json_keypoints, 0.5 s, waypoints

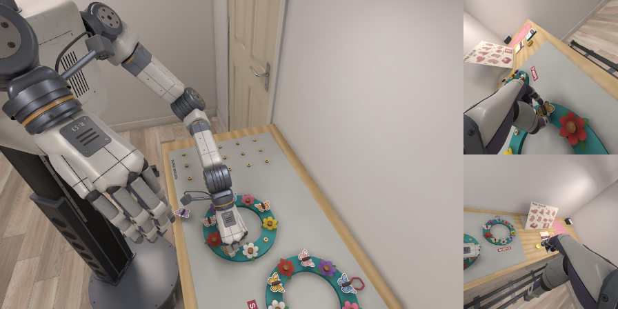R 450 -221 505, 0 0 -100, 98 -21 0, 96, tips 15 -12 123, 21 106 124, 4 106 125, -13 107 122, -28 104 102. L 526 -20 54, 10 0 -100, -58 81 -5, 16, tips 15 -26 124, 15 -68 125, 7 -44 67, -10 -41 59, -22 -41 53. Base. Camera 649 -390 800, -22 70 -68, 95 30 0
{"right": {"points": [450.3, -220.6, 625.4, 393.6, -208.2, 505.5, 506.9, -233.1, 505.4], "thumb": [14.9, -12.0, 123.1], "index": [21.1, 105.7, 124.2], "middle": [3.9, 106.3, 125.3], "ring": [-12.5, 106.7, 121.6], "little": [-28.1, 104.4, 102.2]}, "left": {"points": [514.1, -20.9, 173.1, 515.2, -5.9, 52.7, 536.0, -34.8, 54.6], "thumb": [15.3, -25.6, 124.1], "index": [14.9, -68.0, 125.5], "middle": [6.7, -44.4, 66.7], "ring": [-10.0, -41.4, 59.0], "little": [-21.8, -40.8, 53.4]}, "base": [0.0, 0.0, 0.000]}

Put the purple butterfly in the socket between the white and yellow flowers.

{"right": {"points": [450.5, -220.6, 625.6, 393.8, -208.1, 505.6, 507.1, -233.0, 505.5]}, "left": {"points": [470.9, 17.9, 206.4, 470.2, 35.6, 85.8, 495.0, 0.9, 88.1], "thumb": [15.3, -19.6, 124.1], "index": [14.9, -73.6, 125.5], "middle": [6.7, -43.3, 73.1], "ring": [-9.9, -39.3, 63.6], "little": [-20.9, -39.5, 58.6]}, "base": [0.1, -0.1, 0.000]}
